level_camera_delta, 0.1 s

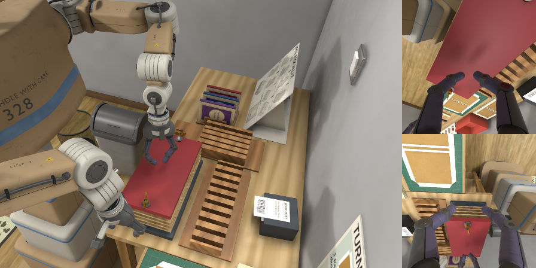R -150 714 382, 4 99 16, -96 0 28, 49, tips 0 -33 146, 0 33 147. L -83 723 622, 0 99 -15, 94 5 35, 16, tips 0 16 146, 0 -16 147. Base. Camera 914, 4 69 72, 100 -6 0

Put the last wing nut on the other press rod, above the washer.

R502500505499486498501t500500500i500500500 L513501554504483502501t500501500i500500500 B500500500
